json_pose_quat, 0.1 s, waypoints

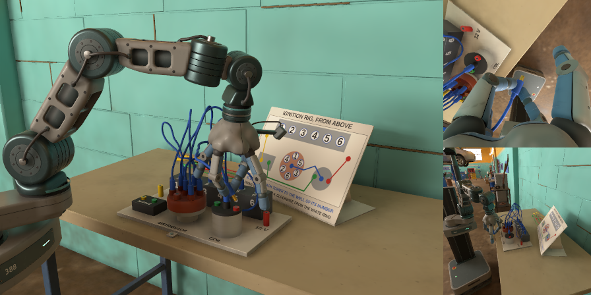R 571 219 188, -12 6 -99, -47 -88 0, 9, tips 0 -14 155, 98 0 155, 0 14 157, -98 0 156. Base. Camera 783 -650 529, -24 93 -27, 97 25 -2
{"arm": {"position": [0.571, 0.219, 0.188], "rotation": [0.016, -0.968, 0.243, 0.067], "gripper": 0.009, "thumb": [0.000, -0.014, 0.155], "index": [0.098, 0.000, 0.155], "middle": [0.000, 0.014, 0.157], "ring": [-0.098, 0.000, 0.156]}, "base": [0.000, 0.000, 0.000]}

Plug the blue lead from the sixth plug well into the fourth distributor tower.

{"arm": {"position": [0.573, 0.229, 0.188], "rotation": [0.018, -0.969, 0.239, 0.069], "gripper": 0.000, "thumb": [0.000, 0.003, 0.146], "middle": [0.000, -0.013, 0.139], "ring": [-0.097, 0.000, 0.156]}, "base": [-0.005, 0.000, -0.012]}
